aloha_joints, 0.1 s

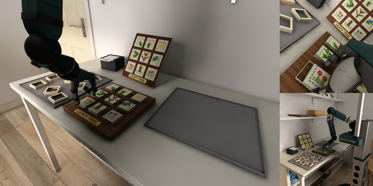R joints -15 58 139 -54 8, 399 110 58, -2 9 -100, 99 14 -1, 39, tips 15 10 125, 15 83 125, 7 43 75. Torso joints 782. Camera 172 -353 351, 66 57 -50, 66 -75 2
[-0.259, 1.008, 2.425, -0.936, 0.147, 0.40, 0.015, 0.010, 0.125, 0.015, 0.083, 0.125, 0.007, 0.043, 0.075, 0.782]

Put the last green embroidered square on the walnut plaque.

[-0.258, 1.040, 2.407, -0.950, 0.147, 0.33, 0.015, 0.015, 0.125, 0.015, 0.079, 0.125, 0.007, 0.043, 0.075, 0.782]
